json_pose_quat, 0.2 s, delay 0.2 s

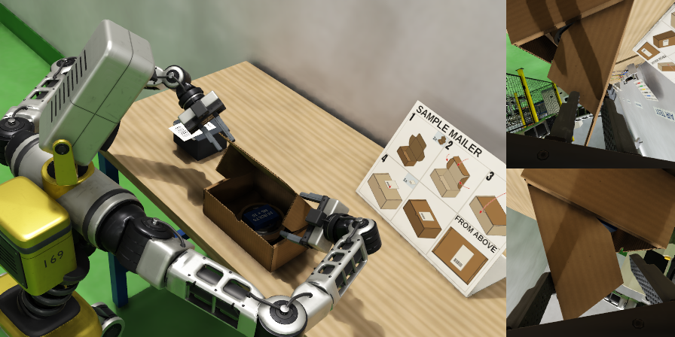R 418 -309 148, 13 90 -42, -80 -16 -58, 90. L 451 -47 195, -6 -90 -44, 79 -31 53, 28. Base. Camera -473 -878 1125, 61 48 -63, 67 -74 8
{"right": {"position": [0.418, -0.309, 0.148], "rotation": [0.502, -0.735, 0.412, 0.195], "gripper": 0.090}, "left": {"position": [0.451, -0.047, 0.195], "rotation": [0.463, 0.767, 0.363, -0.255], "gripper": 0.028}, "base": [0.000, 0.000, 0.000]}

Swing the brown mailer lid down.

{"right": {"position": [0.414, -0.307, 0.144], "rotation": [0.501, -0.735, 0.413, 0.194], "gripper": 0.089}, "left": {"position": [0.437, -0.052, 0.255], "rotation": [0.441, 0.716, 0.482, -0.246], "gripper": 0.000}}
